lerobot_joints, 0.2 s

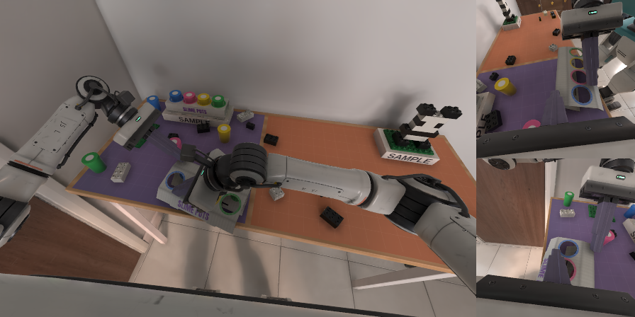R joints 57 12 -80 106 -127 56 9, 368 187 63, 12 69 -71, 99 -17 1, 0. L joints 40 42 -27 81 -84 97 -77, 475 205 72, -12 -70 -71, -99 17 0, 0. Torso joints 300. Base. Camera 145 7 503, 62 6 -78, 10 -100 0
{"right_j1.pos": 57.3, "right_j2.pos": 12.3, "right_j3.pos": -79.8, "right_j4.pos": 106.5, "right_j5.pos": -127.4, "right_j6.pos": 56.3, "right_j7.pos": 9.5, "right_grip.pos": 0, "left_j1.pos": 40.0, "left_j2.pos": 41.7, "left_j3.pos": -27.2, "left_j4.pos": 81.1, "left_j5.pos": -84.3, "left_j6.pos": 96.9, "left_j7.pos": -76.9, "left_grip.pos": 0, "t1.pos": 300.1, "forward.pos": 0.0, "left.pos": 0.0, "turn_left.pos": 0.0}

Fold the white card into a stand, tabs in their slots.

{"right_j1.pos": 58.1, "right_j2.pos": 12.5, "right_j3.pos": -79.2, "right_j4.pos": 107.0, "right_j5.pos": -126.4, "right_j6.pos": 57.0, "right_j7.pos": 9.5, "right_grip.pos": 0, "left_j1.pos": 39.5, "left_j2.pos": 41.5, "left_j3.pos": -27.5, "left_j4.pos": 79.9, "left_j5.pos": -84.7, "left_j6.pos": 96.4, "left_j7.pos": -78.3, "left_grip.pos": 0, "t1.pos": 300.0, "forward.pos": 0.0, "left.pos": 0.0, "turn_left.pos": 0.0}
